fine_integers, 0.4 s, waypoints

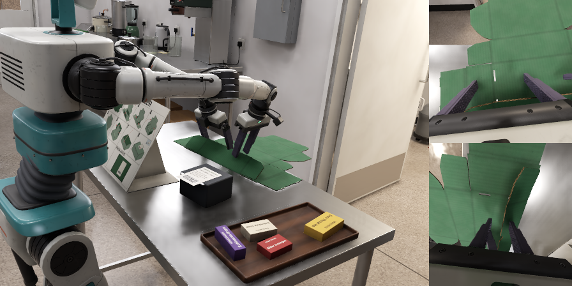R 635 -136 53, 3 34 -94, -100 0 -3, 47. L 667 15 18, 39 1 -92, 3 -100 0, 127. Base. Camera -368 -1053 573, 65 68 -34, 74 -67 7
63453,-13607,5255,-20277,20096,3279,4682,66708,1536,1830,-30685,-471,-6315,12679,0,0,0

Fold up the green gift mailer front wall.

64755,-13625,1636,-20250,20088,3131,4562,65938,1849,-852,-30191,-77,-5639,12800,4,-3,0
